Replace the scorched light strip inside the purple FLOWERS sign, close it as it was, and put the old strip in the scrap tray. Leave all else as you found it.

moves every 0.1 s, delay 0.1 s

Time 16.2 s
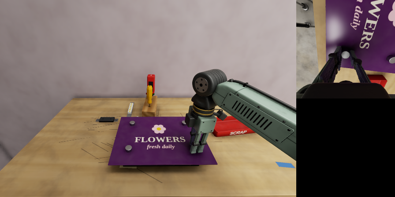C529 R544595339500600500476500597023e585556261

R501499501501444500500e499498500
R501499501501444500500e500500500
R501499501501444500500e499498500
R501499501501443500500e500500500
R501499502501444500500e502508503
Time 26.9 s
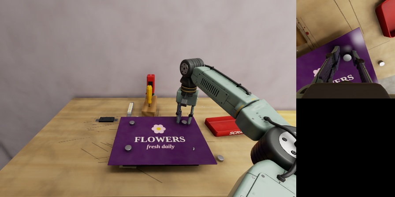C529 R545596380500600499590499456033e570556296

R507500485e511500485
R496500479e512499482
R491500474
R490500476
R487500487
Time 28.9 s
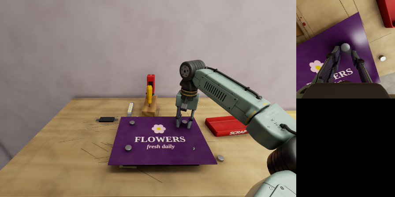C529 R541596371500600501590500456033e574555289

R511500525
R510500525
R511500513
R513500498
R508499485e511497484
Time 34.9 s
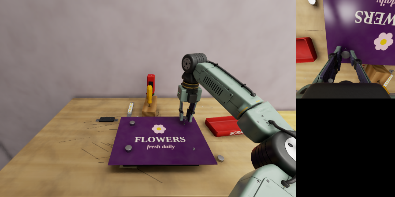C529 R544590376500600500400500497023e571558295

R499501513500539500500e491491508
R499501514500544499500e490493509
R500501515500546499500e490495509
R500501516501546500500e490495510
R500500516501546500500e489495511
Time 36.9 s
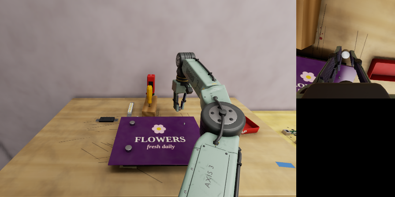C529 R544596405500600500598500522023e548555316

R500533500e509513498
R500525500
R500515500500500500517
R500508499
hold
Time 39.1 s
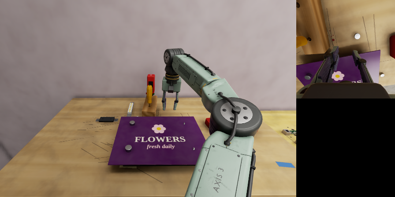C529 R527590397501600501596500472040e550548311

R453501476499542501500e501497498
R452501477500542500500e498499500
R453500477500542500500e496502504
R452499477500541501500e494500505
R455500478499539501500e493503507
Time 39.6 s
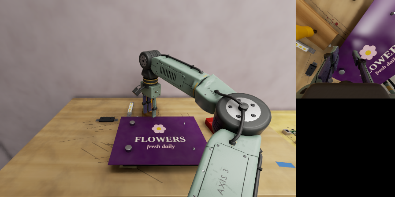C529 R502590385501600501551500414040e550545310

R461501481499535501500e491501507
R471506485499526501500
R482511491500516500500
R491515496500509500500
R497516499500503501460
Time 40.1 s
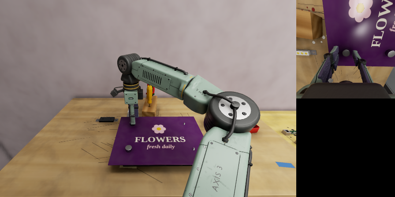C529 R484592376501600500500500400040e547545312

R500510500
hold
R500500500500500500500
hold
hold
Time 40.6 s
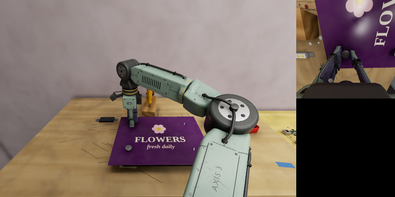C529 R483596375500600500497500400024e548547313

hold
hold
hold
hold
R500500500500477500500
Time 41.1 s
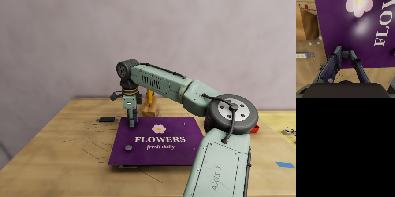C529 R483596375500600500497500400023e548547313

R500500500500454500500e502511504
R500500500500443500500
R500500500500444500500e501511504
R500500500500443500500
R500500500500444500500e501511504
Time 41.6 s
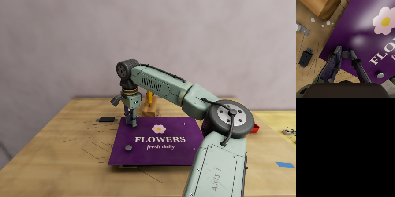C529 R483596375500600500565500424023e548552315

R500500500500444500500
R500500500500447501510e501510503
R500500500500467501500
R500500500500487500500
hold
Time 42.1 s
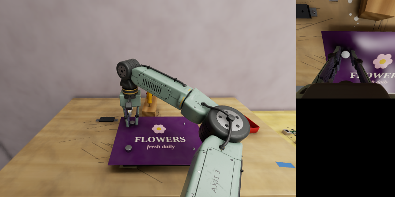C529 R483596375500600500600500503029e549557317

hold
R504500500
R508500501
R507500501
hold
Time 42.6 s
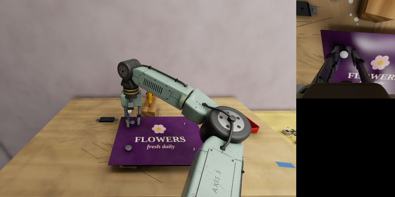C529 R485596375500600500600500506034e549558316

hold
R503500489
R502500480
R496499483
R489499494
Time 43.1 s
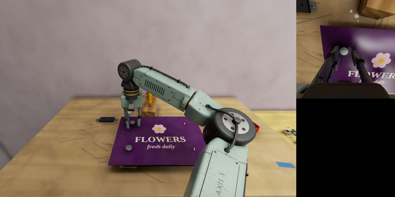C529 R485596372500600500600500506034e552558314

R488500509
R493501520e485497509
R497501526
R497500526
R504500517
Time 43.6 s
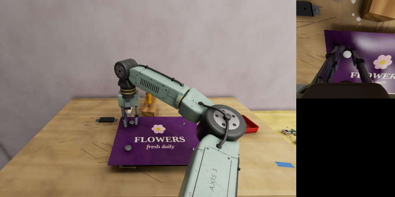C529 R482596377501600499600499505034e546557318

R513500505
R513500490
R507500480
R505500474e518497487
R503500474e515496488
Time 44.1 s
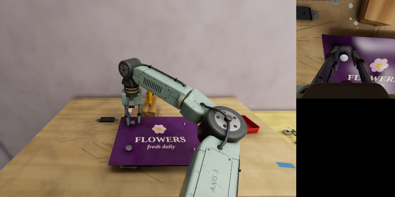C529 R485596377500600500600500505034e549558317

R496500482
R489500494
R488500509
R493500520
R497500526
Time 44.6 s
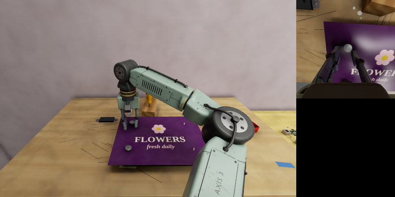C529 R482596371500600500600500505033e549557316

R497500526
R504500517e494498503
R513500506
R513499491
R506500479
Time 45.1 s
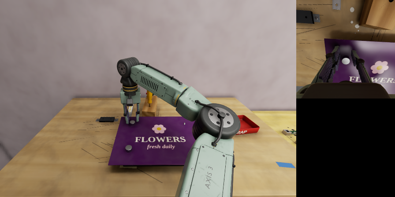C529 R484596381500600500600500505033e545557319

R505500473
R504500475
R496500483e505497495
R489500494e493494503
R488500508
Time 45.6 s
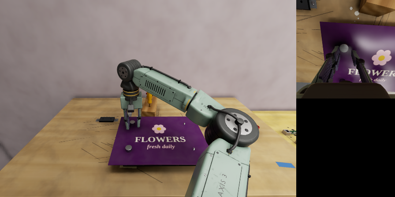C529 R484596370500600501600500505033e552557314

R493500520
R497500526
R497500527
R504500518
R513500505
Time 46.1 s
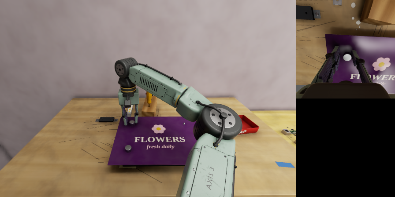C529 R481596379500600499600500505033e544557319

R513500490
R507500479e518498488
R505500474e517495487
R503500474
R496500483
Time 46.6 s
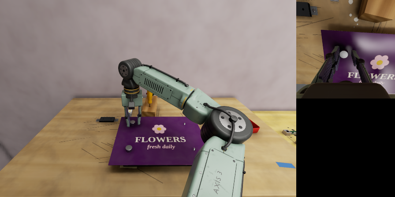C529 R485596374499600501600501505034e551557315

R489500494
R488500509
R493500520
R497500526
R497500526
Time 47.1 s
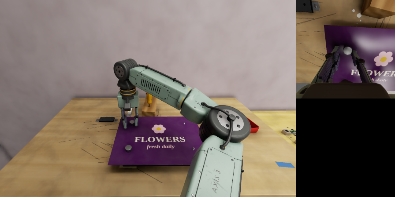C529 R482596374501600500600499505034e548557317

R504500517e495500503
R513500505e507498495
R513499490
R507499481
R505500485
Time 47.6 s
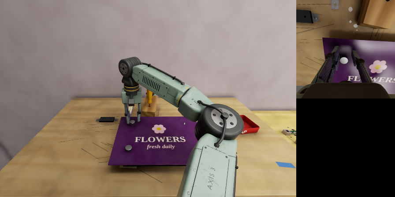C529 R484595379500600500600500505034e547557318

R504500493
hold
hold
R499500500
R495500500500501499500
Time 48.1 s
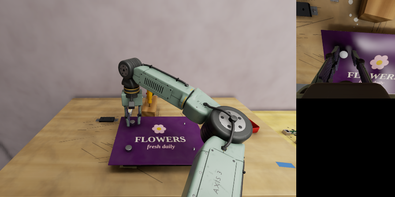C529 R485595375499600500600501505034e550557316

R495500500500507500500
R497500500500512500500
R500500500500510500500
hold
hold
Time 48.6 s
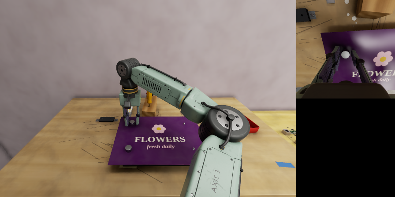C529 R483595376500600500600500493033e548557317

R500499500500500500479
hold
R499500500
hold
hold
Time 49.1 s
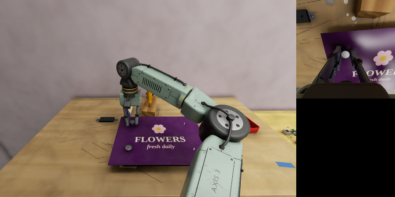C529 R483595376500600500600500492024e548557317

hold
hold
hold
R500500500500496500500
R500500500500478500500e501501500
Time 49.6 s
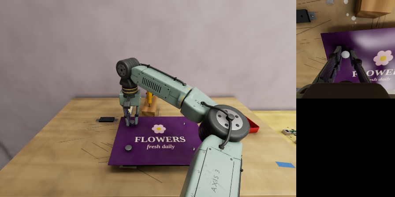C529 R483595376500600500600500492023e548557317

R500500500500459500500
R500500500500450500500e500497499
R500500500500447500500e500495498
R500500499500446500500
R500499499500446500500e500503501
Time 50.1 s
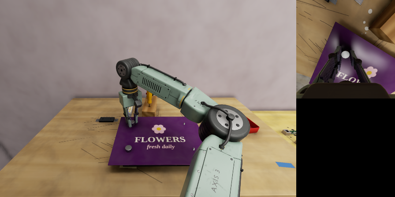C529 R483595376500600500582500557023e548556317

R500499499500446500500e500495498
R500499499500447500500e500497499
R500499499500447500500
R500499499499447500500e500500500
R500499499499447500500e500492497
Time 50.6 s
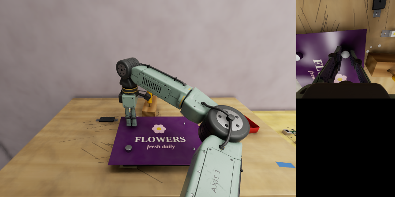C529 R483595375500600500498500600023e548558317

R501499499500446500500
R501499500500447500500e499507503
R501498500500447500500e500497499
R500498499500447500500e500495498
R500499500500446500500
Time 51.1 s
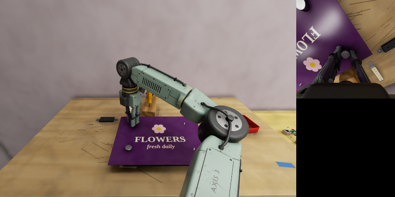C529 R483595375500600500417500555023e548557317

R500500500500446500500e500506502
R501500500500448500500e500494498
R500499500500448500500e500495498
R500499500500451500500
R500500500500467500500
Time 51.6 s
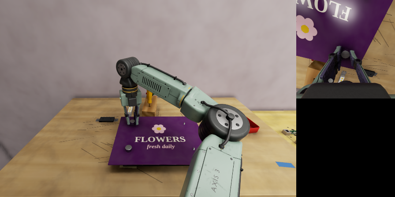C529 R483594376500600500407500462023e548556317

hold
R500500500500498500500
hold
hold
R500491500500501500500e499492498
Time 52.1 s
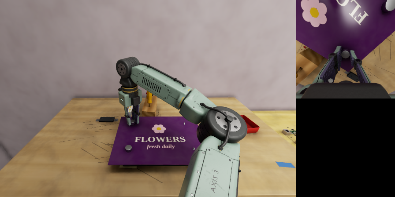C529 R483594375500600500422500437023e548558317

R498484500500503500500e496488498
R494486501500511500500e493489500
R489494502500520500500e491491502
R483498504500531500500
R479500505500540500500
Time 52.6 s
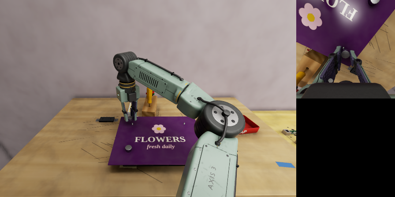C529 R480590376500600500411500454023e545554317

R476501505500546500500e482491506
R475501505501547500500e481489505
R475501505501547500500e480489505
R475501505500547500500e479491505
R475501505500548500500e478491505
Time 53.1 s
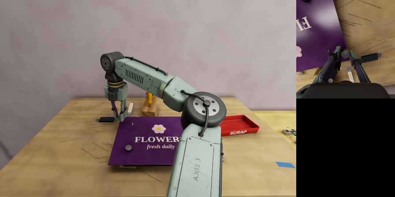C529 R467590379500600500407500536023e535549321

R476501505500547500500e479492504
R476501505500548500500e478493504
R476501505500547500500e477493504
R476501505501547500500e479498505
R475500505501548500500e478505508
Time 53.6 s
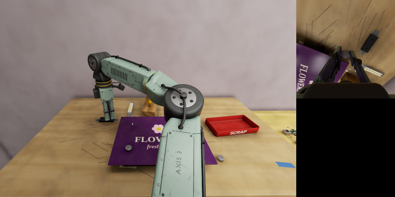C529 R455591382500600499466501594023e523545323

R475501505500548500500e477505507
R477502505500545500500e477500504
R481505504500537500500e481498502
R486510503501527500500
R492522501501516500500
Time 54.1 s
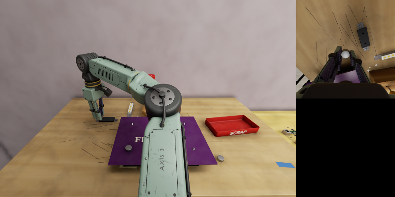C529 R443593384500600500541500591023e511546326

R496534500500507500500
R499537501500502501500e507515505
R500534500e506511504
R501526500
R500517500500500500517
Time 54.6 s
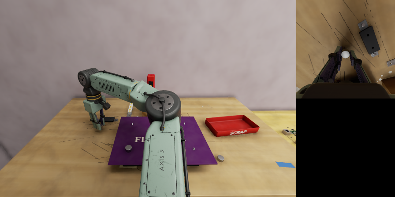C529 R441609384500600500551500586023e512552328

R500508500
hold
hold
hold
R500500500
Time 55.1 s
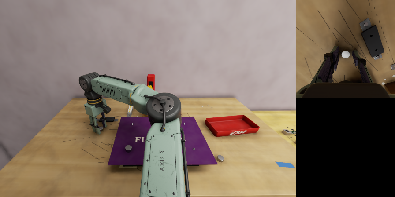C529 R441612384500600500551500586040e513554329

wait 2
R500489500
R500477500
R500464500
R500457499e492481494
R502460498500503500500e494480493
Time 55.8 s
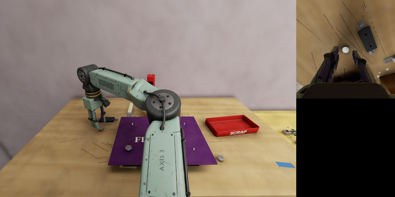C529 R441601384500600500551500586040e512551328

R505470494500508500500e501486494
R511483488499518500500e514496496
R518492482499528500500e525496494
R524498476500536500500e535500493
R527499471500541500500e539501491
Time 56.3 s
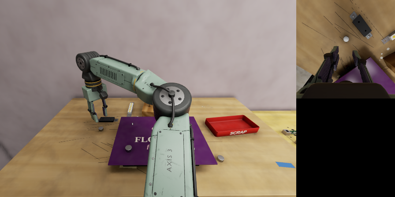C529 R447590378500600500575500566040e516545325

R528501470499545500500e540505490
R529500469499546500500e537499486
R529500469499545500500e537502485
R529500469499545500500e534500483
R528501470499545500500e532499482
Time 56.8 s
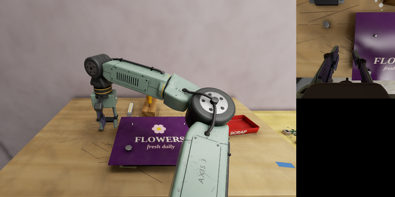C529 R462590362499600501600501491040e537545318

R528501470499545500500e531501481
R529500469499546500500e531498477
R528500470498545500500e530503478
R526500472499542500500e526501478
R523502475499538500500e523495475
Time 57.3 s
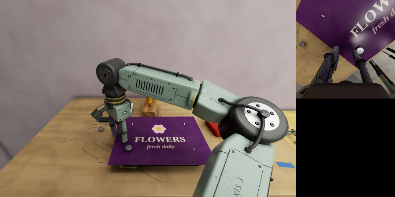C529 R477590346500600501561501421040e555545306

R517505482499528500500
R511510488499518500500
R505515494499509500500
R502516498499503500460
R500510500
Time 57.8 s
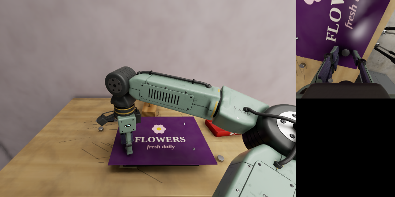C529 R483595338500600500527500404040e563544297

hold
R500500500
hold
hold
hold
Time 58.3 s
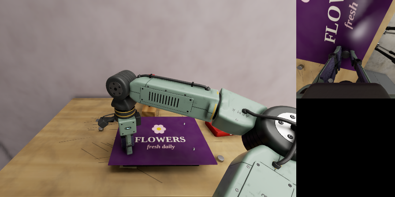C529 R483596338500600500527500404023e563545297

hold
hold
hold
R500500500500477500500
R500500500500454500500e502521511
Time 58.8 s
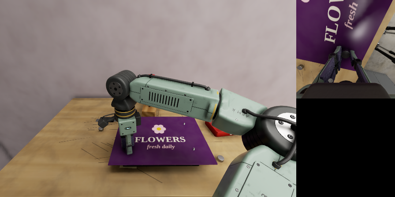C529 R483596338500600500530500405023e563545297

R500500500500443500500
R500500500500443500500e501525512
R500500500500443500500e500510505
R500500500500444500500e501506502
R500500500500443501500e501502500
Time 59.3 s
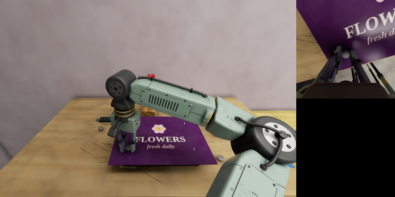C529 R483596338500600500597500475023e564555303

R500500500500446500510e501504501
R500500500500466500500
hold
hold
R501500500500500500500
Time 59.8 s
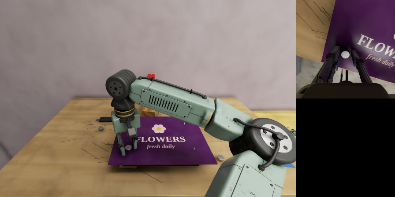C529 R483596339500600500593500536033e564557304

R504500501e503495495
R507500502e505493492
R506500502e504495494
R504500501500500500500e502498497
hold
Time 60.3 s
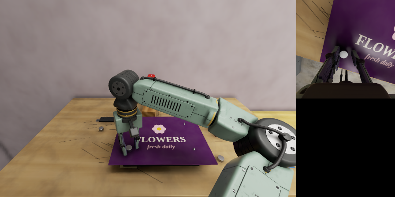C529 R485596339500600500593500536034e565556302

hold
R507500491
R509500482
R502499482
R492499491
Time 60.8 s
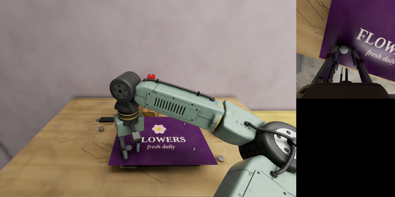C529 R486596334499600500593501536033e567556300

R486500505
R487501517
R490500524e486497513
R490500524e487497511
R499500518
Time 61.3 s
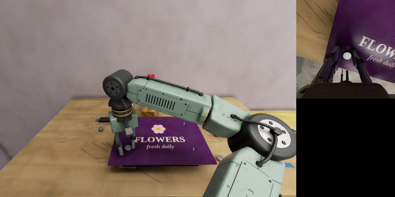C529 R481596340501600500593500536033e562554304

R511500509
R515500495
R512500482
R513500476
R512500476
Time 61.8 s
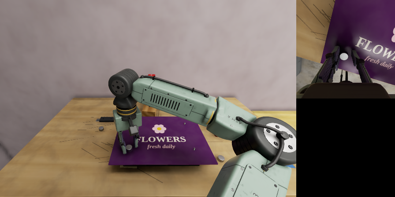C529 R485596339499600500593500536034e564555302

R502499482
R491500491e495493503
R486500505e488492510
R488500517e486496513
R490500524e486499514
